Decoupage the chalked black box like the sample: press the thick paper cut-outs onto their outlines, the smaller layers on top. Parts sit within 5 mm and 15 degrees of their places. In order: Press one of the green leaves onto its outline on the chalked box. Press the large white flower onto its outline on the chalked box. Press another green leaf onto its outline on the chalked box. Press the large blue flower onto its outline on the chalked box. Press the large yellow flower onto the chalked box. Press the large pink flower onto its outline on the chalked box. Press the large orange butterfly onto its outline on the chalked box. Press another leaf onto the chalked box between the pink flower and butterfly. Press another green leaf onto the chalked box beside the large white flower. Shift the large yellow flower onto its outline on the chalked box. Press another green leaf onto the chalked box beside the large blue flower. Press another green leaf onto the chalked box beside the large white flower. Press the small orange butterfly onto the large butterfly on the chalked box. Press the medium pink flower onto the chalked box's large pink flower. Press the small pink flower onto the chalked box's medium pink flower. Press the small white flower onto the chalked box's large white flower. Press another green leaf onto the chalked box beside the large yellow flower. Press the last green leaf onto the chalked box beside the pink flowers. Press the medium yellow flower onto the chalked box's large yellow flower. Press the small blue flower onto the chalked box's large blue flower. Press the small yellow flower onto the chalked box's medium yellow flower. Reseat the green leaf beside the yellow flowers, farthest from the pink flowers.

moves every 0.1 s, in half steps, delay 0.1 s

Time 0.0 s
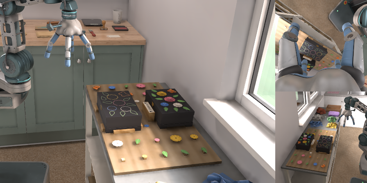C525 R438620588500600500491500600161t500407658i593500658m500593658r407500658e371574610

hold
B500500498
B500500492
B500500484
B501500476
R500500498 B501500469
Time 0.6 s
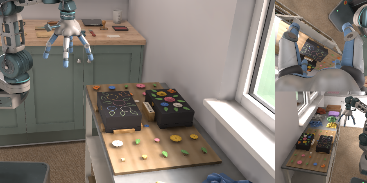C525 R436620585500600500494500600161t500407658i593500658m500593658r407500658e371574609

B501500462
B501500456
B501500450
R500500500 B501500445
B501500439
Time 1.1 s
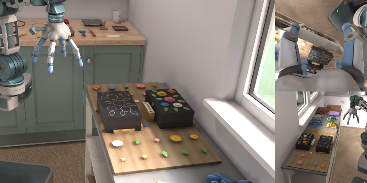C525 R427621567500600500510500599161t500407658i593500658m500593658r407500658e367574602

B501500434
B501500430
R498500498 B502500426
B502500423
B502500421
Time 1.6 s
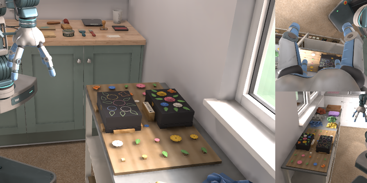C525 R406620543500600500536500593161t500407658i593500658m500593658r407500658e358574593

B501500419
B501500418
B502500418
B502500418
B502500419
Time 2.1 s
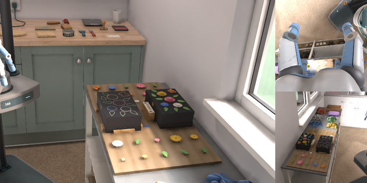C525 R375621523500600500563500577161t500407658i593500658m500593658r407500658e345574586

B502500421
B501500424
B501500428
B502500432
R502500500 B502500436
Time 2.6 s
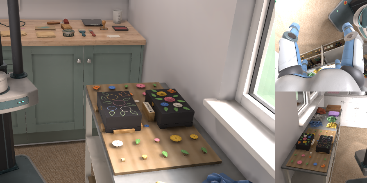C525 R342620514500600500583500556161t500407658i593500658m500593658r407500658e331574582

B501500441
B501500447
B501500454
R502500500 B501500460
B501500466
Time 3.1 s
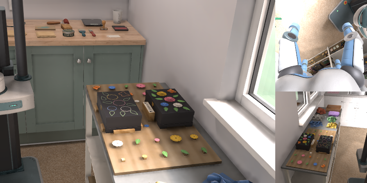C525 R317621513500600500593500537161t500407658i593500658m500593658r407500658e320574583

B500500473
B500500481
B500500489
R502500500
B502500503
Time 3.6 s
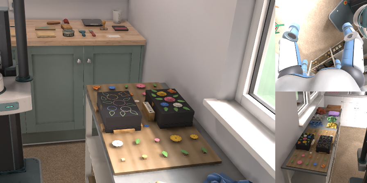C525 R308621515500600500596500530161t500407658i593500658m500593658r407500658e316574584

R502500500 B504500510
B507500518
B509500525
B512500531
B514500537
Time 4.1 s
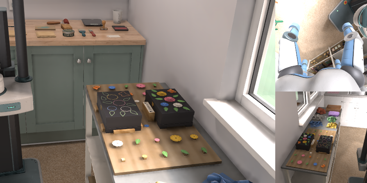C525 R317621510500600500594500535161t500407658i593500658m500593658r407500658e319574580

R502500500 B517501543
B519501549
B521501553
B523501557
B524501563
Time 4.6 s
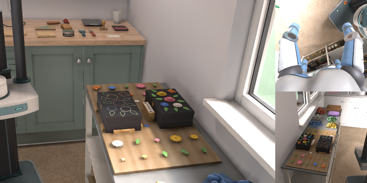C525 R343621500500600500585500552161t500407658i593500658m500593658r407500658e332574570

R502500500 B526502568
B528502572
B529502574
R502500500 B530502576
B531502579
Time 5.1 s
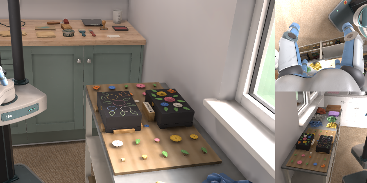C525 R385621495500600500568500573161t500407658i593500658m500593658r407500658e354574559

B532502580
B532503581
B532503582
B532503581
B532503579
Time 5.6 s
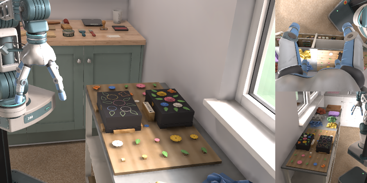C525 R434621503500600500542500591161t500407658i593500658m500593658r407500658e384574554

B531503578
B530503576
B529503574
B528502571
B527502567
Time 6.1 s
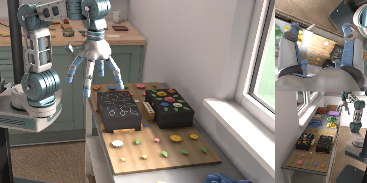C525 R475621525500600500512500599161t500407658i593500658m500593658r407500658e412574559

B525502564
B524502560
B522502554
R500500498 B519502549
B517502544
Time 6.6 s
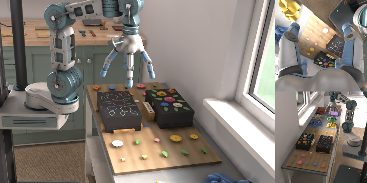C525 R502621550500600500489500599161t500407658i593500658m500593658r407500658e434574568

B515501538
R500500500 B513501532
B510501527
B507501521
B505501514
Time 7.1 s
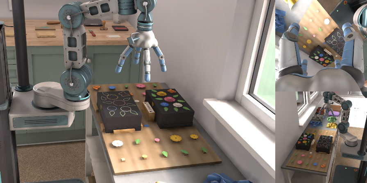C525 R514621565500600500476500597161t500407658i593500658m500593658r407500658e444574576

R499500496 B502501508
R500500498
hold
hold
hold
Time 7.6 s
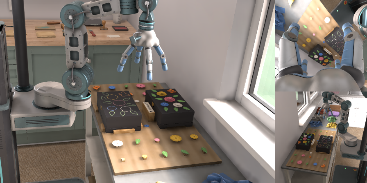C525 R515620567500600500475500597161t500407658i593500658m500593658r407500658e446574577

hold
hold
Ri501500500r499500500 B500500500
Ri507500497r493500497
Ri517500491r483500491
Ri519500489r481500489
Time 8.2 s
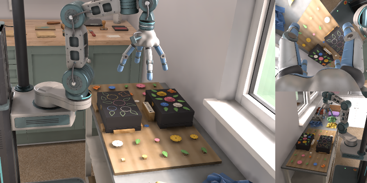C525 R515621567500600500474500597161t500407658i595500657m500593658r405500657e446574578

Ri522500485r478500485
Ri517500488r483500488
Ri512500491r488500491
hold
hold
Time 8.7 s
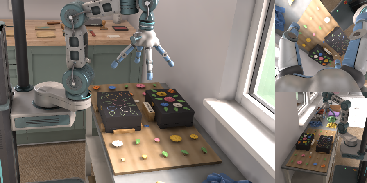C525 R515621567500600500474500597161t500407658i622500640m500593658r378500640e446574578

R504508497500502500500t500508500m500492500
R507518495500506500500t500512500m500488500
R509522492500508500500t500511500m500489500
R509520492500508500500t500511499m500490499
R509524492500510500500t500511500m500489500
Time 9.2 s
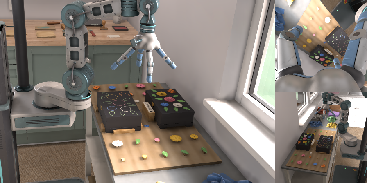C525 R516624566500600500478500597146t500418658i624500638m500583658r376500638e447574577

R511528492500512500500t500511500m500489500
R514532489500514500500t500512500m500489500
R514536487500518500500t500511500m500489500
R514538487500520498500t500511500m500489500
R514538487500520498500t500512500m500489500
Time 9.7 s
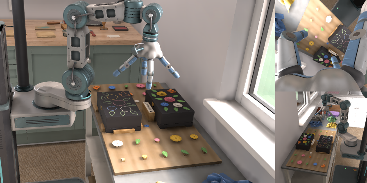C525 R519632564499600500490500600114t500435658i624500638m500568658r376500638e449574577

R516538487500520500500t500512500m500489500
R518540487500522500500t500512500m500489500
R516540489500524500500t500512500m500488500
R514538487500526498500t500512500m500488500
R516538487500526498500t500513500m500487500
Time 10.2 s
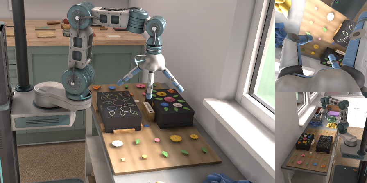C525 R523642560499600500511500599080t500453658i624500638m500552658r376500638e454575576

R516540487500526500500t500513500m500487500
R518540487500526500500t500513500m500487500
R518540487500526500500t500513500m500487500
R516538487500528500500t500506500m500487500
R516538487498528498500t500505500m500488500
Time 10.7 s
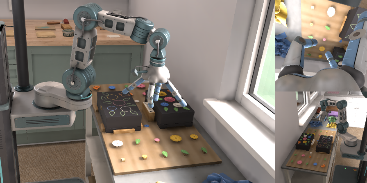C525 R528653557500600501535500594042t500473658i624500638m500533658r376500638e460575575

R516538487498526498500t500505498m500494497
R518538485500526500500t500502499m500496499
R520538485500526500500t500501500m500498500
R520538485500526500500
R518538487500526498500
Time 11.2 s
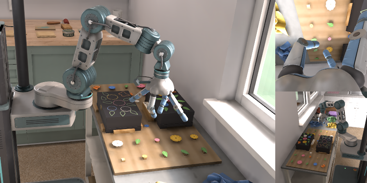C525 R533664553500600500557500582025t500479657i624500638m500522657r376500638e467577574

R520538485500526498500
R520536485500524500500
R520536485500522500500
R520536485500522498500
R520536485500522498500
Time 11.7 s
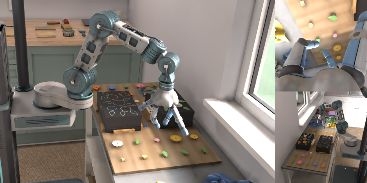C525 R538674549499600500574500567024t500479658i624500638m500522658r376500638e476580571

R516534487500520500500
R514534489498516500500
R511532492498514500500
R509532492500512498500
R507530493500512498500
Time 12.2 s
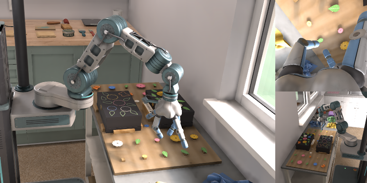C525 R542683545499600500585501553024t500479658i624500638m500522658r376500638e483584568

R507528493500510500500
R506522497500506500500
R504516497
R500514498500502500500
R500514498
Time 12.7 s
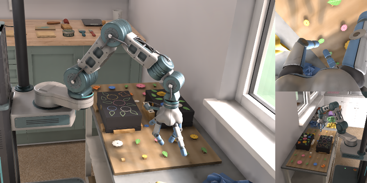C525 R544690544500600500589500547024t500479658i624500638m500522658r376500638e487587567

R502512500500502500500
R500508500
R500506500
R500504500
R500502500
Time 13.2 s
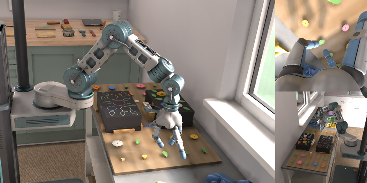C525 R544693544500600500589500545024t500479658i624500638m500522658r376500638e488588566

R500502500
hold
hold
hold
R502524500500498498500
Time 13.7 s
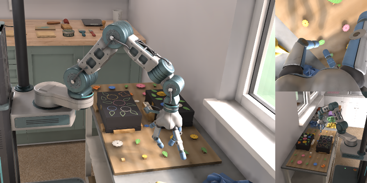C525 R544693544500600500589500545024t500479658i624500638m500522658r376500638e488588566

R502546500500496498500
R502546500500496500500
R500530500
R500514500
hold
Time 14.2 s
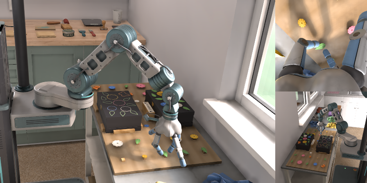C525 R544702544500600500588500547024t500479658i624500638m500522658r376500638e492591564

hold
Rt500505500m500495500
hold
Rt500505500m500495500
Rt500505500m500495500
Rt500505500m500495500
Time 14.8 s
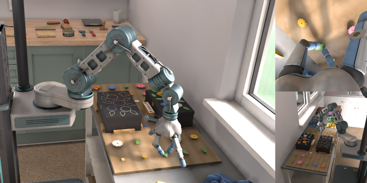C525 R544702544500600500588500547014t500484658i624500638m500517658r376500638e492592564

Rt500505500m500494500
Rt500502499m500496498
Rt500507497i497500502m500490495r503500502
Rt500508496i493500506m500488494r507500506
Rm500490495
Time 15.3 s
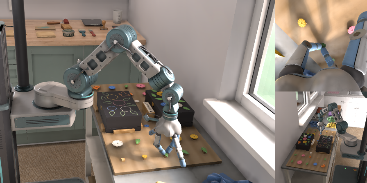C525 R544702544500600500588500547001t500490656i622500639m500511656r378500639e492592564

Ri493500505r507500505
Ri493500505r507500505
Ri493500505r507500505
R498498500i493500505r507500505
R498482500500498500500i493500505r507500505
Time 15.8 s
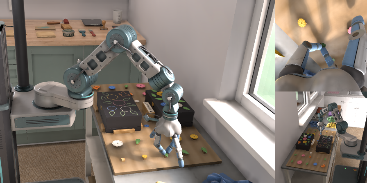C525 R544702544500600500588500547001t500490656i612500647m500510657r388500647e492592564

R499460504500496500500i493500504r507500504
R491438518500488500500i493500504r507500504
R480426538500478500500i493500504r507500504
R466426563500468500500i493500504r507500504
R455434585500460502500
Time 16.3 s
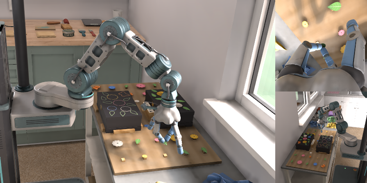C525 R541688549501600500582499558001t500491656i602500654m500510656r398500654e485585568

R450448598500452502500
R446460602500448502500
R443472605500446502500
R441482607500446502500
R441492609500446502500
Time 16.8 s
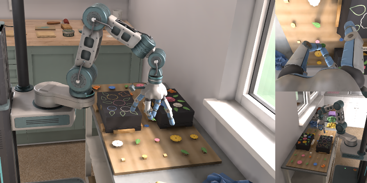C525 R527677576501600500548500588001t500491656i598500656m500510656r402500656e466576582

R441498609500448502500
R443502609500452502500
R443504607500456502500
R449508594500466502500
R456508578502476502500
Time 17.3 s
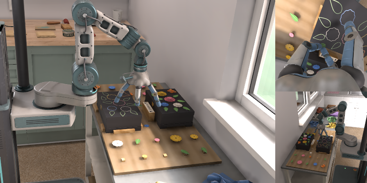C525 R512677604501600499505501600001t500491656i598500656m500510656r402500656e452574589

R469508558502486502500
R480506540
R490506522
R496504511
R498502502
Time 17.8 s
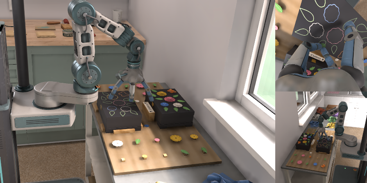C525 R506678616500600500497500600001t500491656i598500656m500510656r402500656e449575593

hold
hold
hold
R500512498500502500500
R499522496500504500500
R500524498
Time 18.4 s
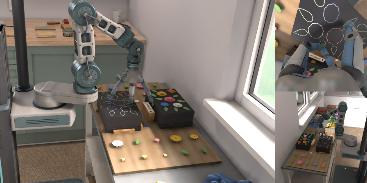C525 R505680616500600500498500600001t500491656i598500656m500510656r402500656e450575593

R500518500
R500510500
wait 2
Rt500504498m500493497
Rt500502499i502500499m500495498r498500499
Ri506500497m500497498r494500497
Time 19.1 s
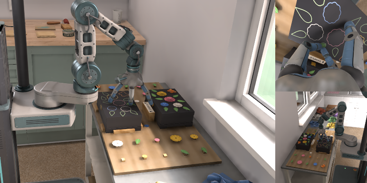C525 R505683616500600500499500600001t500491656i598500656m500510656r402500656e452574594

Rt500501500i508500496m500497499r492500496
Rt500499500i511500494m500499499r489500494
Rt500496501i513500492m500503501r484500489
Rt500494501i512500492m500505501r484500488
Rm500506501
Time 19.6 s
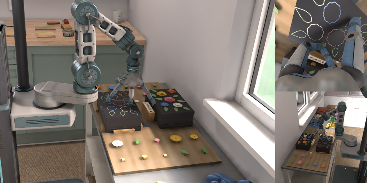C525 R505683616500600500499500600001t500490656i612500648m500510656r387500647e452574594

Rt500493502i506500495m500507502r492500493
Rt500491502i506500495m500510502
Rt500494501i506500495m500511503r497500497
Rt500498500i505500495m500511503
Rt500499500m500502501
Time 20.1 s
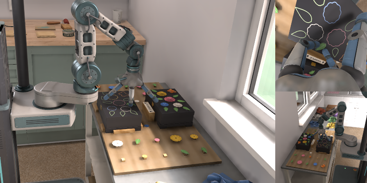C525 R505683616500600500499500600019t500481658i621500641m500519658r377500639e452574594

Rt500496500m500504500
Rt500497500
Rm500504500
hold
hold
R500494500
